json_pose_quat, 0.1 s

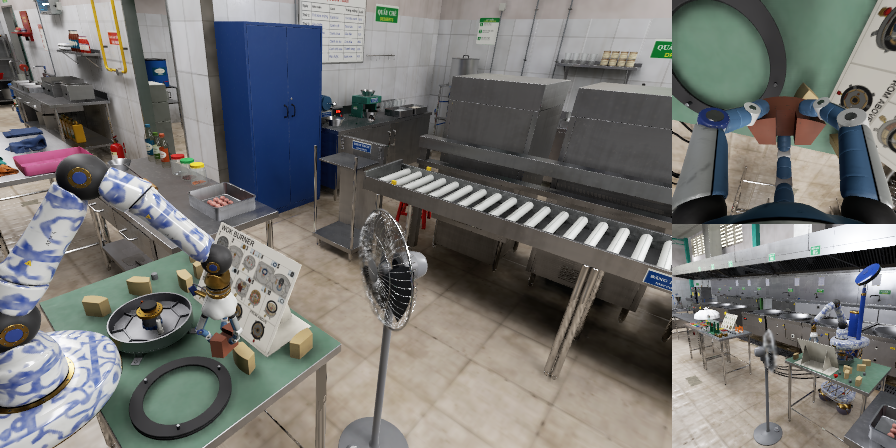R 475 -38 139, -3 9 -100, 100 1 -2, 43, tips 0 -28 146, 24 14 145, -29 17 147. Base. Camera 275 -875 880, 50 74 -44, 84 -55 3
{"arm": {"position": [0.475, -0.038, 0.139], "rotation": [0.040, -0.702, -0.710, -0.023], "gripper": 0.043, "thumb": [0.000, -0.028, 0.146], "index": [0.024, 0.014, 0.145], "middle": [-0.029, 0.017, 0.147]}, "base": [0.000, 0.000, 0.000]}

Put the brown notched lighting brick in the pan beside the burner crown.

{"arm": {"position": [0.431, -0.001, 0.139], "rotation": [0.042, -0.635, -0.772, -0.014], "gripper": 0.028, "thumb": [0.000, -0.021, 0.144], "index": [0.017, 0.015, 0.143], "middle": [-0.016, 0.007, 0.142]}}
